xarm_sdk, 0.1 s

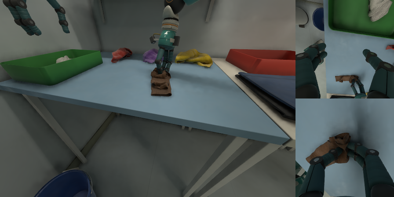R 557 -232 23, -11 18 -98, 54 -81 -21, 9, tips 0 -14 145, 12 13 147, -12 13 148. L 640 126 176, 1 0 -100, 87 -50 1, 90, tips 0 54 145, 12 -53 147, -12 -53 147. Base. Head -20 35. Camera 181 -30 175, 77 -28 -58, -34 -94 0
right.set_servo_cartesian([557.1, -232.0, 22.9, -167.8, -0.1, 33.5])
right.set_gripper_position(63)
right.move_thumb(0.0, -13.5, 145.0)
right.move_index(11.5, 12.9, 147.0)
right.move_middle(-11.5, 12.9, 147.5)
left.set_servo_cartesian([639.6, 125.5, 175.8, 179.7, -0.3, 60.3])
left.set_gripper_position(605)
left.move_thumb(0.0, 54.1, 145.4)
left.move_index(11.5, -53.0, 146.8)
left.move_middle(-11.5, -52.5, 146.6)
base.move(0.0, 0.0, 0.0)
head.move(-20.0, 35.5)

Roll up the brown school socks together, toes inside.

right.set_servo_cartesian([555.0, -229.3, 20.9, -170.2, 0.0, 33.5])
right.set_gripper_position(34)
right.move_thumb(0.0, -15.8, 145.8)
right.move_index(11.5, 6.9, 147.0)
right.move_middle(-11.5, 5.4, 147.0)
left.set_servo_cartesian([640.1, 125.5, 175.6, 179.7, -0.3, 60.3])
left.set_gripper_position(608)
left.move_thumb(0.0, 54.4, 145.4)
left.move_index(11.5, -53.5, 146.7)
left.move_middle(-11.5, -52.9, 146.6)
base.move(0.1, 0.0, 0.0)
